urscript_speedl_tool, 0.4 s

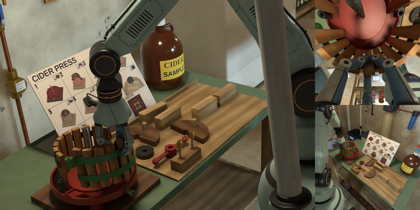R -161 693 1103, 0 100 1, 95 0 31, 4, tips 0 -5 145, 5 3 146, -17 10 145. Base. Camera 865, -4 46 89, 100 8 0

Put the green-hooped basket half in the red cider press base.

speedl(in_tool([-0.004, -0.011, 0.005, 0.01, 0.00, -0.01]), a=5)
rq_move(217)
set_thumb([0.000, 0.000, 0.000])
set_index([0.000, 0.000, 0.000])
set_middle([0.000, 0.000, 0.000])
set_base([0.000, 0.000, 0.000])
